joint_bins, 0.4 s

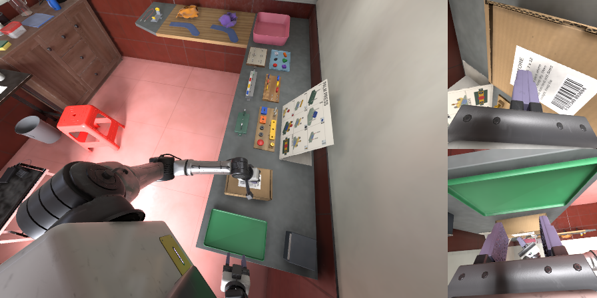R joints -36 35 -46 134 -18 -50 21, 136 -96 896, 48 39 -79, -63 77 0, 50. L joints 13 24 -43 103 30 -63 84, 440 74 879, 34 -41 -85, -54 65 -53, 0. Torso joints 502. Base. Camera 201 45 1630, 29 31 -90, 74 -67 0

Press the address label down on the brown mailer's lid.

128 128 128 128 128 128 128 136 132 120 126 113 126 134 124 1 128 128 128 128
